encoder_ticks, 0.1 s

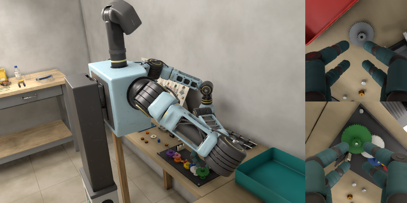R joints 36 56 -66 132 -126 91 114, 315 -176 70, 0 0 -100, -71 70 0, 20, tips 19 -18 131, 19 18 131, -19 18 131, -19 -18 131. L joints 82 17 -109 60 -85 68 11, 560 117 56, -1 0 -100, 84 -54 -1, 20, tips 18 18 131, 19 -18 131, -19 -18 131, -19 18 131. Torso joints 799. Base. Camera -250 -930 727, 39 85 -36, 89 -45 -8
2459,2691,1291,3550,611,3083,3344,20,19,-18,131,19,18,131,-19,18,131,-19,-18,131,2985,2244,803,2736,1078,2820,2174,20,18,18,131,19,-18,131,-19,-18,131,-19,18,131,799,0,0,2048

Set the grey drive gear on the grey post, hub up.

2459,2691,1292,3550,612,3083,3344,20,19,-18,131,19,18,131,-19,18,130,-19,-18,131,2963,2210,805,2674,1077,2811,2126,21,18,18,131,19,-18,131,-19,-18,131,-19,18,131,799,0,0,2048
